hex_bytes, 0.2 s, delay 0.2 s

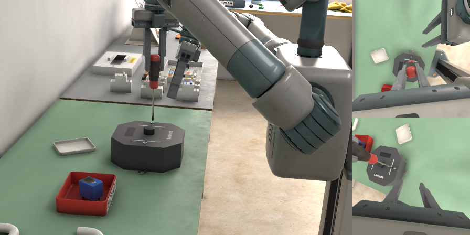R 11 537 1680, -27 91 -31, -6 31 95, 58. L -45 419 1569, 1 100 0, 96 -1 27, 28. Base. Camera 1512, 2 34 94, 100 -5 0

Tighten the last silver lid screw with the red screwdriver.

8008008008008008008CC8047FD80E7EE7ED2B0FF9800800800
